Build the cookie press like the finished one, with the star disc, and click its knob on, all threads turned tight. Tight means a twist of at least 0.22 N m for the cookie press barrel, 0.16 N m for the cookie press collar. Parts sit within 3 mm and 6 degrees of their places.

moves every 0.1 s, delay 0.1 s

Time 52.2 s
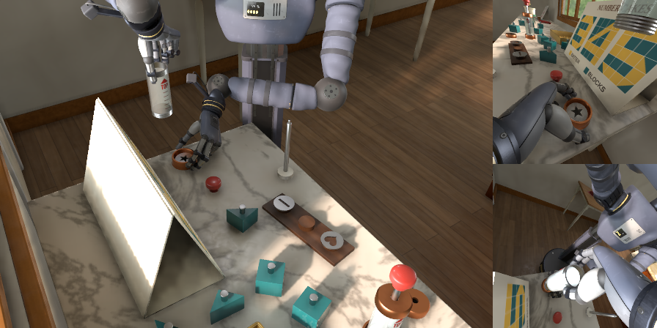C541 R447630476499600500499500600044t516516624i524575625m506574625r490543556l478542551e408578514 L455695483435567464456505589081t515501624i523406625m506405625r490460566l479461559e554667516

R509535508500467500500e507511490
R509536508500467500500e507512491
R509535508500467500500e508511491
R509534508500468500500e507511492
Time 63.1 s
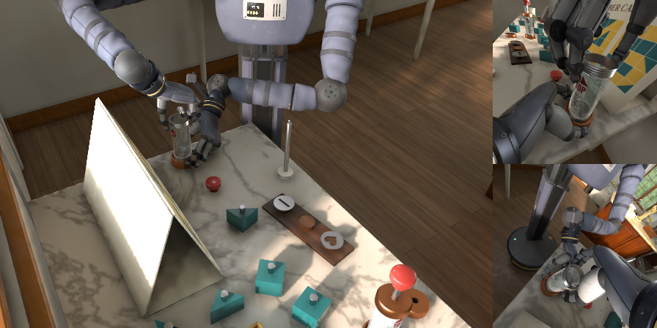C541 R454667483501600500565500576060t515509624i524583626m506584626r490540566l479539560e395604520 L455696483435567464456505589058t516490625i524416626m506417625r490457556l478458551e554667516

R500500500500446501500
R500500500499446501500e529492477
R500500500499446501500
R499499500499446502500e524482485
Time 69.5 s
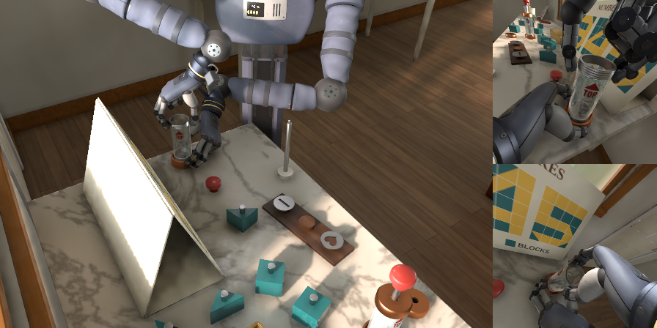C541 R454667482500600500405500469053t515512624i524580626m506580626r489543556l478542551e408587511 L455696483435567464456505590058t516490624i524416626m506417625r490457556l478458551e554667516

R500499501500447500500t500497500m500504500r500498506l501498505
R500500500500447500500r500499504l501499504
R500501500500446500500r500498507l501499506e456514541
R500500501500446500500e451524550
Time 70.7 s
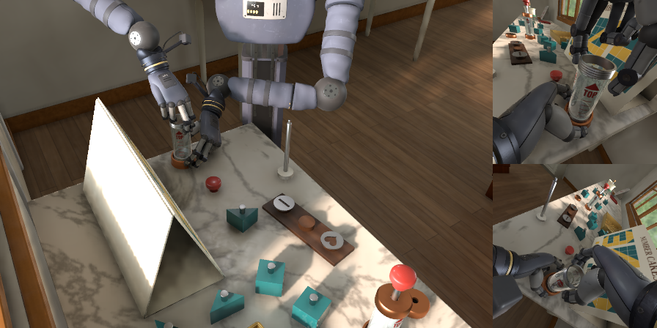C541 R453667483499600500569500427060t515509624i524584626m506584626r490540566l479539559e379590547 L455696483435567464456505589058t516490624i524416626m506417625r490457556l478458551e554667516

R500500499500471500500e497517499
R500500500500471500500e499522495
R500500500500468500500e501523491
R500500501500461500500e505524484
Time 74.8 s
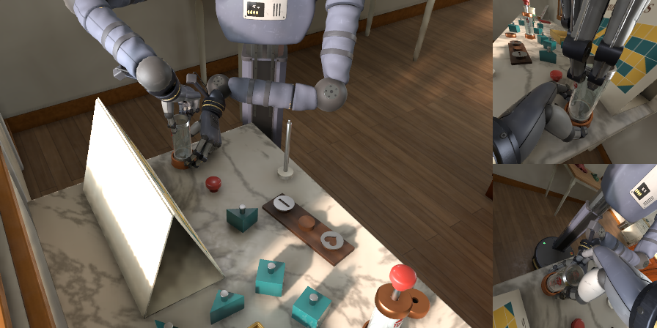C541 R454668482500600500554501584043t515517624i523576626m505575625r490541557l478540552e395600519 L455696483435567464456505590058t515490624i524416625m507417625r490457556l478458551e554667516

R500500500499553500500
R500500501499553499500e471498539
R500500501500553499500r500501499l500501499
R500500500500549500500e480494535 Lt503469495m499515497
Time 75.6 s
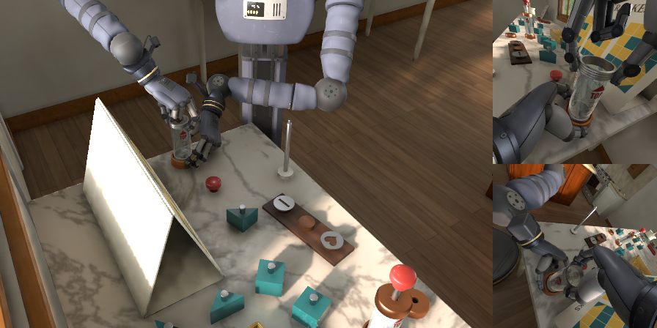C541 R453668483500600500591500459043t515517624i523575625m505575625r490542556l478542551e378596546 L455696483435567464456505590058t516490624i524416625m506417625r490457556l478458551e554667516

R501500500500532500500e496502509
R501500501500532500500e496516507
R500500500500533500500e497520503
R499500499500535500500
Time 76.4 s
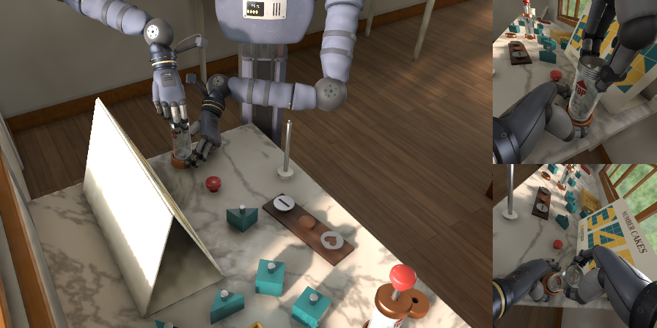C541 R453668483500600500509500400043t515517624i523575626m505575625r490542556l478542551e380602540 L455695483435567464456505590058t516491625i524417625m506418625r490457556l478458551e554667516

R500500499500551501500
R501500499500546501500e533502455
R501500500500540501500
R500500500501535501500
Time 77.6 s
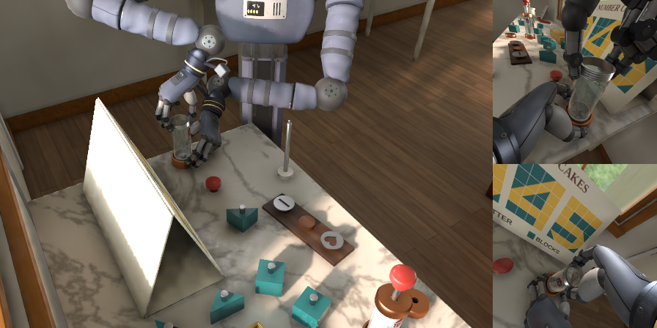C541 R453668483500600500412500452043t513517624i524575626m507575625r489543556l478542551e401599514 L455695483435567464456505590058t515490624i524416625m506417625r490457556l478458551e554667516

R501500500500519500500e516483490
R501500500500521500500e516481490
R501500500500512500500
Rt509530492i498486497m498484495
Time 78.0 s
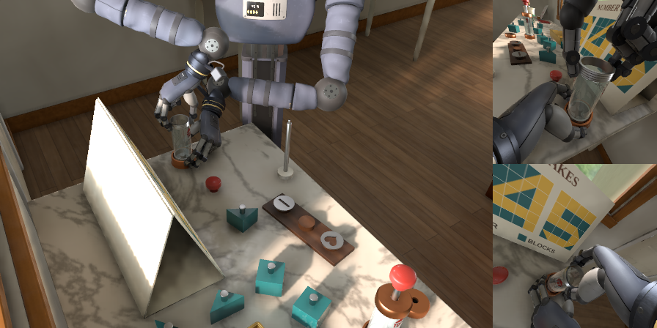C541 R454668482500600499404500472043t511517624i524574626m507576626r489543556l478542551e406594510 L455695483435567465456505590058t514490624i524416625m506417625r490457556l478458551e555667516

R499500501 Lt504470495
hold
Rt510530492
R500500500500502500500
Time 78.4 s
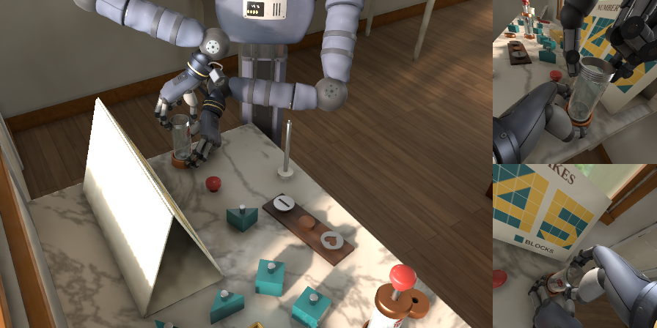C541 R454668483500600500404500472043t512517624i524574626m506576626r489543556l478542551e406594510 L455695483435567465456505590058t514490624i524416625m506417625r490457556l478458551e555667516

R500500500500507500500e506496497
R500500500500511500500e508490496
R500500500500509500500t511530492
Lt506470495
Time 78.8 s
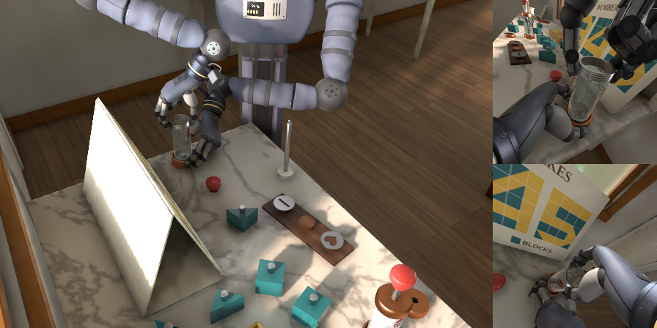C541 R454668482500600499402500481043t512517624i524574626m506576626r489543556l478542551e409591509 L455695483435567465457505590058t514490624i524416625m506417625r490457556l478458551e555667516

hold
hold
Rt507516498i499493499m499492498 Lt503484499i499507500m500508499
Rt499500500i500499500m500499500 Lt499500500i499500500m500501500
Rt500498500i500502500m500501500 Lt500502500i500499500m500499500
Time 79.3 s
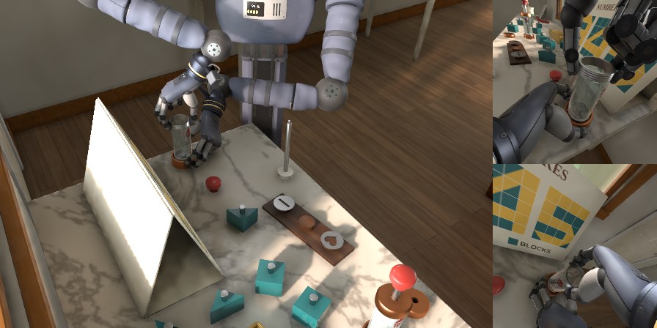C541 R454668482500600500402500482044t512516624i525574626m506576626r489543556l478542551e409592509 L455695483435567465457505590060t514491624i524416626m507416626r490457556l478458551e555667516

Rt500498500i500503500m500503500 Lt500503500i500497500m500497500
Rt501497500i500504500m500504500 Lt500503500i500496500m500496500
Rt502493500i499507500m500507500r500499502l500499501 Lt500508500i500492500m500492500r500501502l500501501
Rt502492500i499510500m500508500r501497504l501498505 Lt501509500i500492500m500492500r500503503l501502505
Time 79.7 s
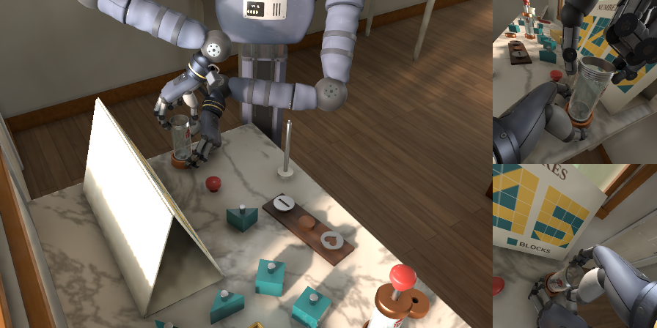C541 R453668483500600500401500484053t512512624i525579626m506581626r490543556l478542551e409592509 L455696483435567464456505590069t514496624i524411626m507412626r490458556l478459551e554667516

Rt503494500i499507500r500499505l500499503 Lt501506500i500495500r500502506l501501504
Rt502498500r500499503l501498505 Lt501502500r500501504l501502504
Rr500501504l500500503 Lr500500503l501501504
Lr500500502l500501504
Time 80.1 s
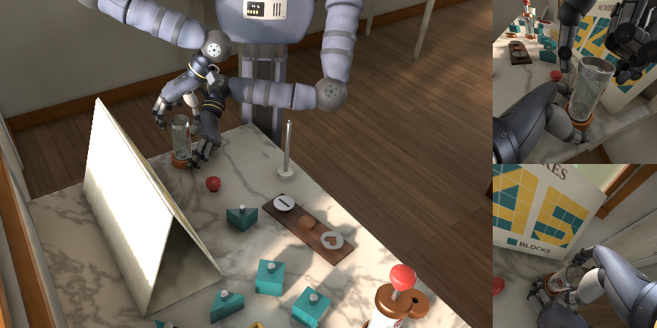C541 R454668482500600500401500484065t514507624i524586626m506587626r490541561l478540556e409592509 L455696483435567464456505589080t514501624i524406626m507406626r490460561l479461556e554667516

R500499500r500501503l500500502 Lr500500502l500499503
R500494500m500500499r500500502 L503496502r500500502l500500502
R500487500e500487503 L507490504r500500502
R500481501r500499501l501500501e503478504 L511483506r500500502
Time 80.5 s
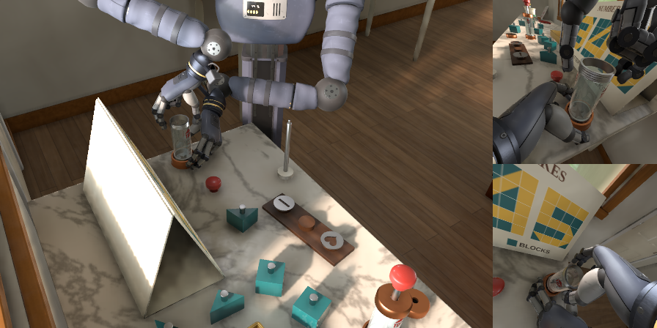C541 R453665482500600500401500484065t515507624i524586626m506587625r490542564l478540558e409589510 L456694484435567464456505590080t515501624i524406626m507406626r490460564l478461559e556667516

R501478501r500499501e502477505 L514478508r500500502
R501483501e501485504 L515477508
R500492500r500499501l500499501 L513480507t500499500
L508486505
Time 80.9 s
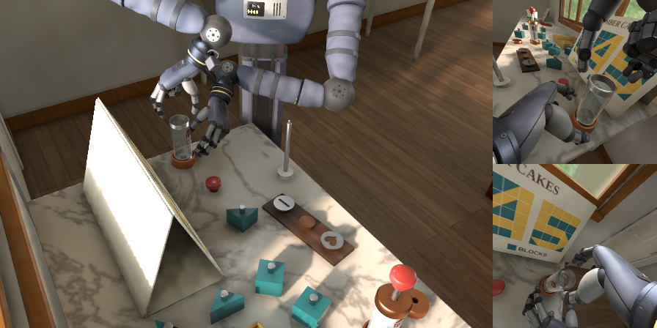C541 R454659483500600499401500484065t515507624i524586626m506587625r490541565l479540559e409583512 L462684487435567464456505590080t515501624i524406626m507406626r490460566l479461559e560666514

L503494502
hold
L500500500
hold
Lt500501500i499499500m500501500
Lt500503500i497496500m499513497
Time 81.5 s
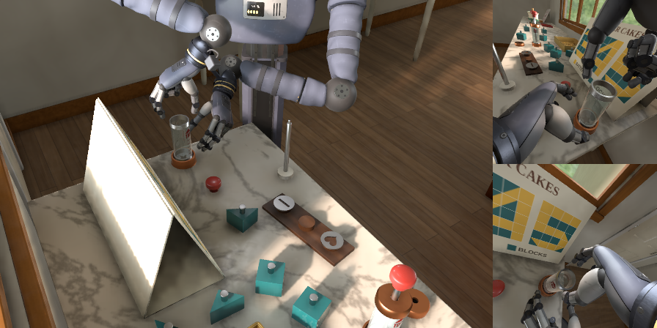C541 R453659483500600500401500484065t515507624i524586626m506587625r490540566l478539560e409583512 L463683488435567464456505589079t515501624i524406626m507406626r490460566l479461559e560666514

Lt500507500i494492500m498536483
Lt500510499i493491498m499544463
Lt500508498i494493498m501536458
Lm501516469
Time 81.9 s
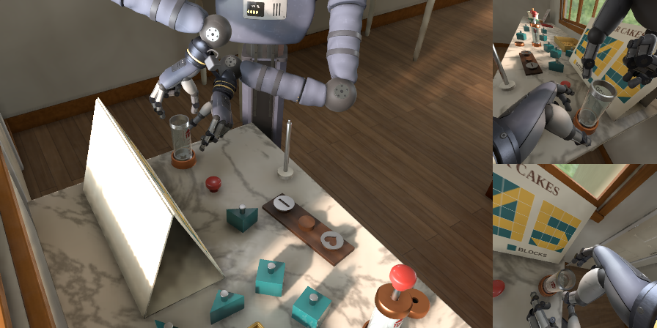C541 R453659483500600500401500484065t515507624i524586626m506587625r490540566l478539560e409583512 L463683488435567464456505589071t515510624i517396624m505452592r490460566l479461559e560666514

hold
Lm500501493
Lm500500496
hold
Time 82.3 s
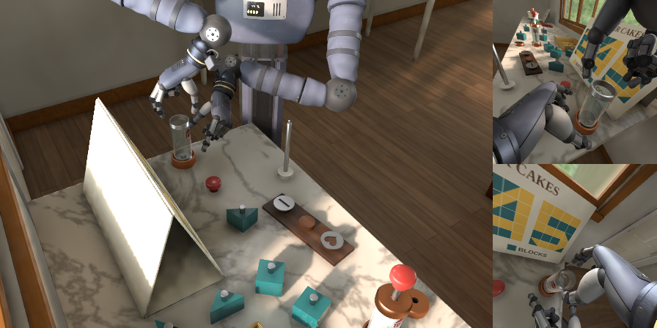C541 R453659483500600500401500484065t515507624i524586626m506587625r490540566l478539560e409583512 L463683488435567464456505589071t515512622i515394624m506456575r490460566l479461559e560666514

hold
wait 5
L512493502t501487502i500511502
L525485505t501481502i500518502e521496495
L537479507e530494494
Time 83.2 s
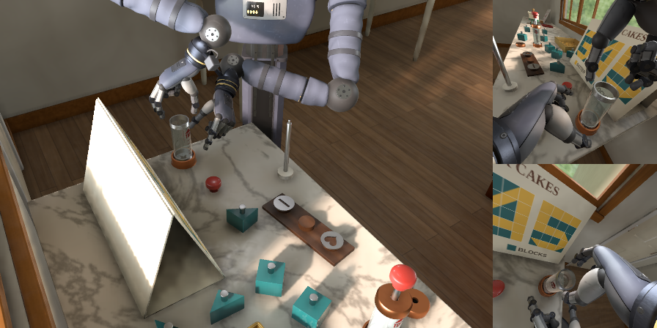C541 R453659483500600500401500484065t515507624i524586626m506587625r490540566l478539560e409583512 L468680489435567464456505589056t515502624i515404626m506456575r490460566l479461559e565665513

L544475508t500487500i500511500e535493495
L547472507501501497500t500489500i500511500e538489493
L546471504503504494500t500488500i500511500e538484492
L540474499505507490500t500489500i500511500e534479489
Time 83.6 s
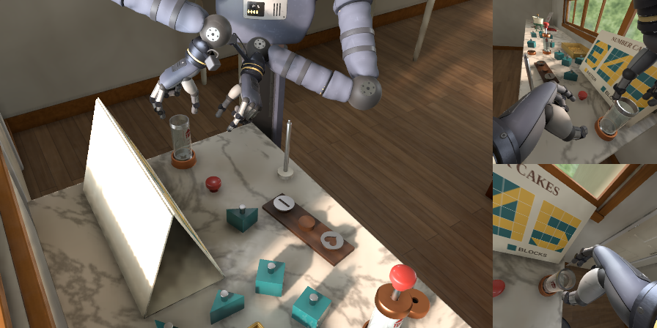C541 R453659483500600500401500484065t515507624i524586626m506587625r490540566l478539560e409583512 L487669491437570467458505591033t515486624i515420626m506456575r490460566l479461559e580661510

L534476494507508487500t500491500i500510500e528475486
L529477490507509485500t500499500i500505500e523471485
R500500500 L527478487506510484500t500498500i500504500
L525479484505510484500i500504499
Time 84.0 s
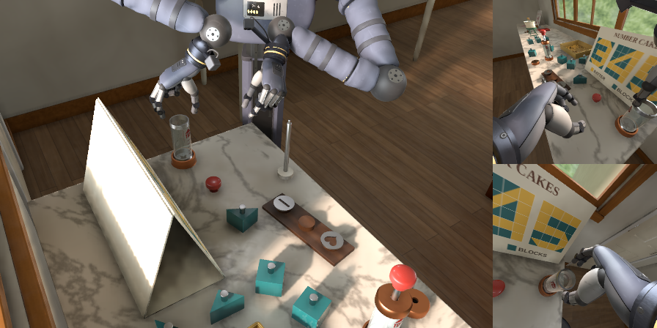C541 R453659482500600500401500484065t515507624i524586626m506587625r490540566l478539560e409583511 L501659488450585482472504596023t515480624i515428626m506456575r490460566l479461559e591649504

L523480481505510484500t500490498i501512497m500500498r500500499l500499499
L522481479505510484500t500497499i500504499m500500499r499500500l501500500
L520481477504510484500t501489498i501510498m500500498r500500498l500499499
L519480476503510484500t500503501i499494502m500500501r500500501l500500501
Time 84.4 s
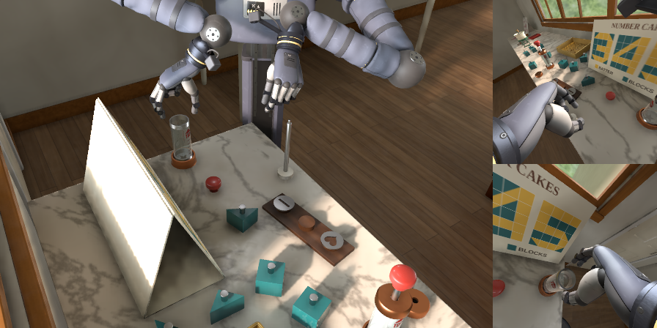C541 R454659483500600500401500484065t515507624i524586626m506587625r490540566l478539560e409583511 L511651480470595494487502599012t516473623i516435624m506457573r490460565l479461559e598636500

L519481477503509484500e511463491
L519483477502509485500e512459493
L518487478501509486500e509467496
L513499485501507488500
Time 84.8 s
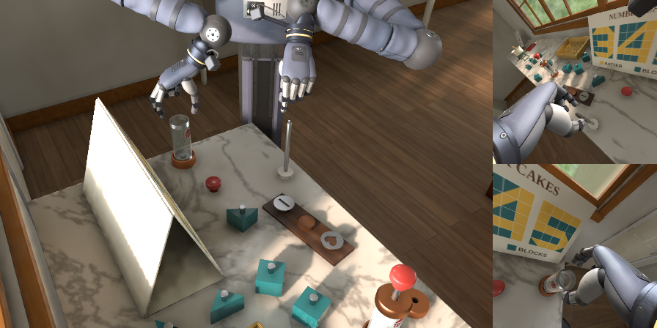C541 R454659483500600500401500484065t515507624i524586626m506587625r490540566l478539560e409583511 L520645470491600500501501600018t515476624i515430626m506457574r490460566l478461560e602621497

L506509492500505491500
L502509497500503495500
L500503499500501498500
hold
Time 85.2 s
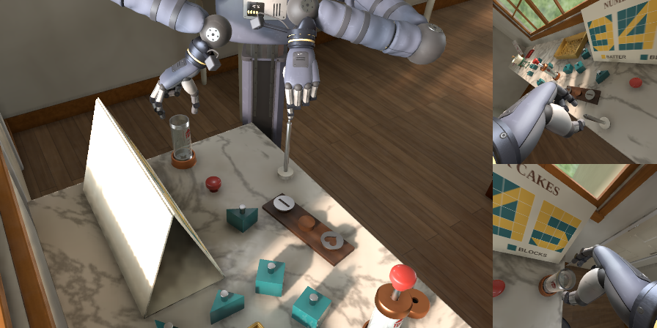C541 R453659482500600500401500484065t515507624i524586626m506587625r490540566l478539560e409583512 L522647468500600500506500600018t515476624i515430626m506457574r490460566l478461560e602620497

hold
hold
L500510502
L500521503
L500527503
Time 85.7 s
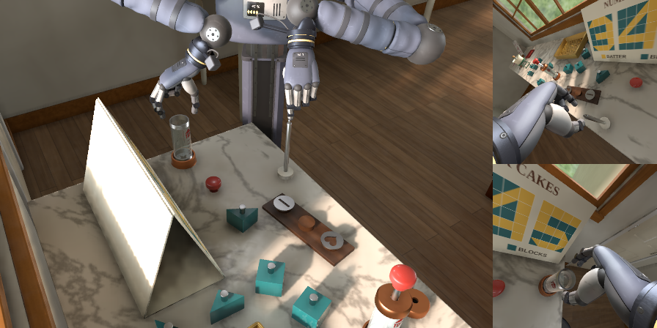C541 R453659483500600500401500484065t515507624i524586626m506587625r490540566l478539560e409583512 L522650468500600500506500600018t515476624i515430626m506457574r490460566l478461560e602623497

L500525503
L500521502
L500514501
L500507500
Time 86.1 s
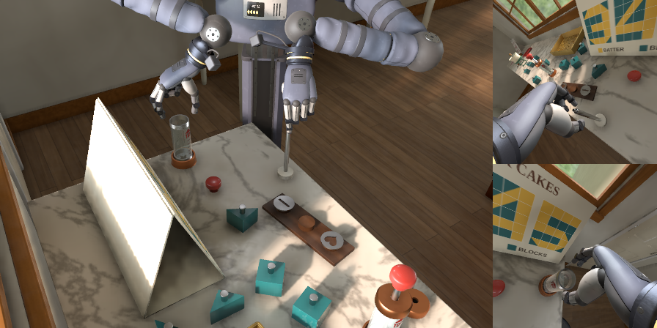C541 R454659483500600500401500484065t515507624i524586626m506587625r490540566l478539560e409583512 L522660469500600500506500600018t515476624i515430626m506457574r490460566l478461560e603628499

hold
L501500500
hold
hold
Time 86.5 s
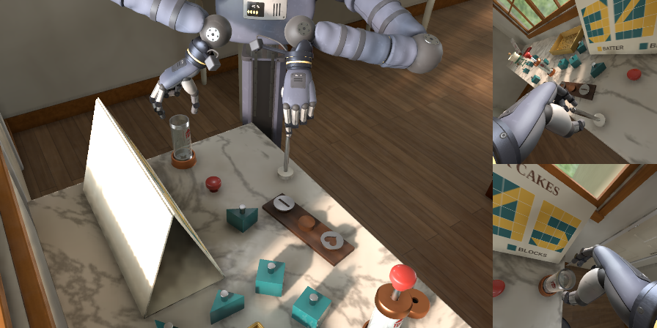C541 R453659483500600500401500484065t515507624i524586626m506587625r490540566l478539560e409583512 L522661469500600500506500600018t515476624i515430626m506457574r490460566l478461560e603628499

hold
Lt500494500i500506500
hold
Li500507500
Lt499496500i500507500
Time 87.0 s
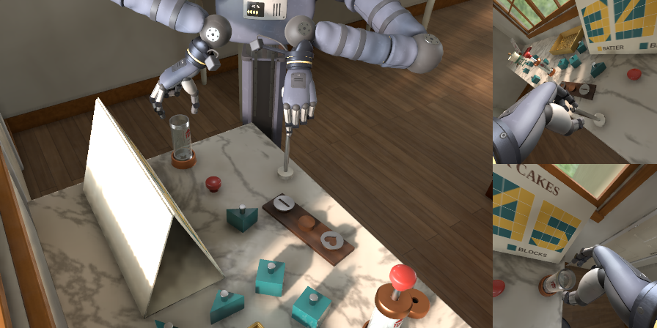C541 R454659483500600500401500484065t515507624i524586626m506587625r490540566l478539560e409583512 L522661469500600500506500600010t515471624i515435626m506457574r490460566l478461560e603628499

Lt499496500i500507500
Lt500496500i501507500
Lt500496500i501507500
Lt500496500i501507499
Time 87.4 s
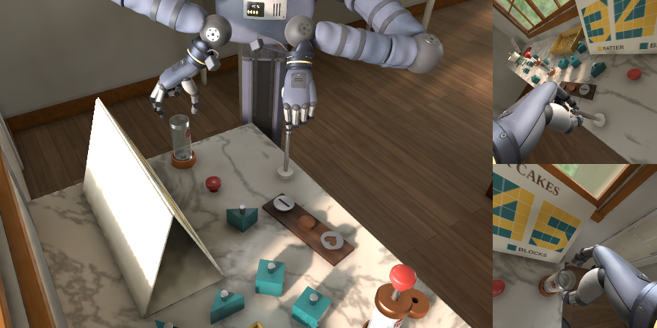C541 R454659483500600500401500484065t515507624i524586626m506587625r490540566l478539560e409583512 L522661469500600500506500600003t515467624i516443626m506457574r490460566l478461560e603628499

Lt501496499i501507498
Lt502485495i503516493m500500498r500500498l501500498
Lt503474490i505525488m500500497r500500497
Lt503471488i505527486l501500497
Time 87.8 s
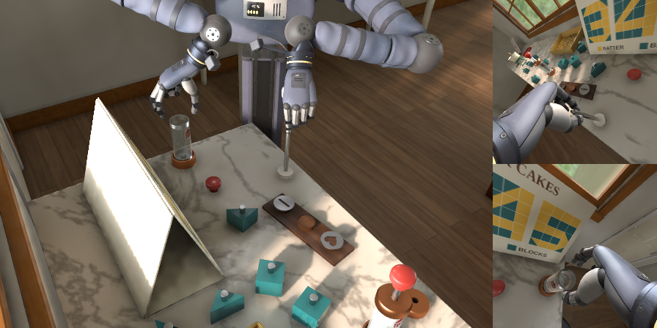C541 R454659483500600500401500484065t515507624i524586626m506587625r490540566l478539560e409583512 L522661469500600500506500600000t515466624i517445626m506456573r490460565l479461558e603628499

R500495500e502494501 Lt503471487i505528486m500500497r500500497l501500497
R500485500e503482505 L500499500m500500497r500500497
R500483501e503480506 L500497500t504472488m500500497r500500497l500500498
R501491501e502489503 L500494501m500500497r500500497l500500498
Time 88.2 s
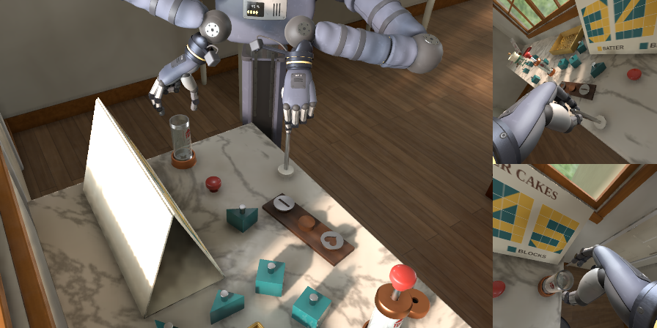C541 R453654483500600500401500484065t515507624i524586626m506587625r490540566l478539560e410577513 L522661469500600500506500600000t514465624i516445626m506456569r490460561l479461555e603628499

L500489501
L501483500m500500497r500499497l500499498
R499500500 L509475503
L521467510t505473488m500500497l500499498e518480505
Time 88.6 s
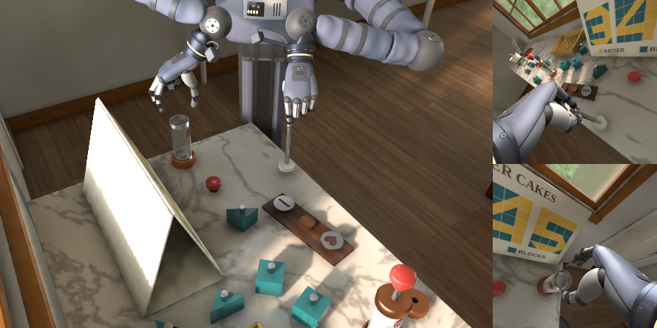C541 R453654482500600500401500484065t515507624i524586626m506587625r490540566l478539560e410577513 L524654469500600500506500600000t514465624i516445626m506456566r491460558l479460553e604625499

L530463516m500500497r499499498l500499498
L533461517e528471513
L533461517m500499498l500499499e532468517
L532461516r500498499e530467520
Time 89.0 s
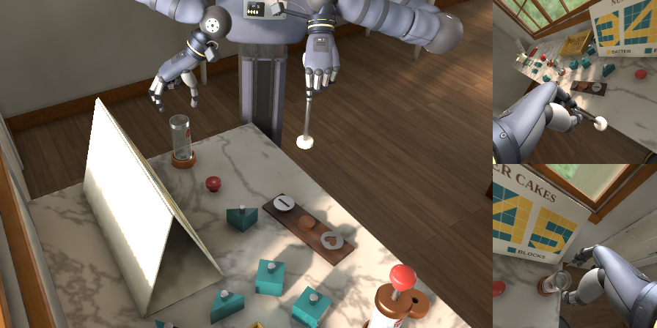C541 R454654483500600500401500484065t515507624i524586626m506587625r490540566l478539560e410577513 L537637476500600500506500600000t514465624i516445626m506456563r490459556l478459551e616613504

Re500499500 L529465515e528469522
L525471512e523476521
L517480508e514486514
L508490504
